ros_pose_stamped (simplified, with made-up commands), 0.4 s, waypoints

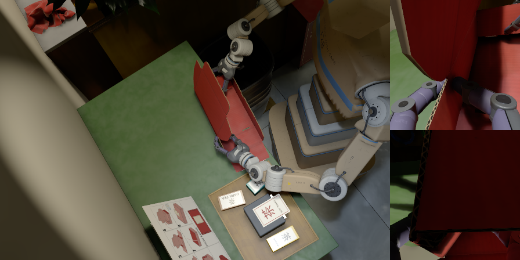R 517 -106 894, 60 22 -77, -27 96 7, 44, tips 0 -31 146, 0 30 147. L 539 125 914, 52 -80 -30, -86 -49 -18, 0, tips 0 4 145, 0 -10 146. Base. Camera 511 689 2549, 7 -35 -93, -97 19 -14
right_pose: {position: {x: 0.5170, y: -0.1057, z: 0.8941}, orientation: {x: -0.116, y: 0.934, z: 0.078, w: 0.330}}
right_gripper: {position: 0.0437}
right_thumb: {thumb_x: 0.0000, thumb_y: -0.0306, thumb_z: 0.1462}
right_index: {index_x: 0.0000, index_y: 0.0298, index_z: 0.1470}
left_pose: {position: {x: 0.5386, y: 0.1250, z: 0.9141}, orientation: {x: 0.669, y: -0.451, z: 0.543, w: 0.232}}
left_gripper: {position: 0.0000}
left_thumb: {thumb_x: 0.0000, thumb_y: 0.0039, thumb_z: 0.1449}
left_index: {index_x: 0.0000, index_y: -0.0097, index_z: 0.1461}
base: {forward: 0.0000, left: 0.0000, turn_left: 0.000}

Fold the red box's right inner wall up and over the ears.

right_pose: {position: {x: 0.5165, y: -0.1051, z: 0.8848}, orientation: {x: -0.129, y: 0.935, z: 0.044, w: 0.329}}
right_gripper: {position: 0.0287}
right_thumb: {thumb_x: 0.0000, thumb_y: -0.0285, thumb_z: 0.1461}
right_index: {index_x: 0.0000, index_y: 0.0283, index_z: 0.1472}
left_pose: {position: {x: 0.5375, y: 0.1252, z: 0.9093}, orientation: {x: 0.672, y: -0.452, z: 0.539, w: 0.232}}
left_thumb: {thumb_x: 0.0000, thumb_y: -0.0133, thumb_z: 0.1357}
left_index: {index_x: 0.0000, index_y: 0.0210, index_z: 0.1271}
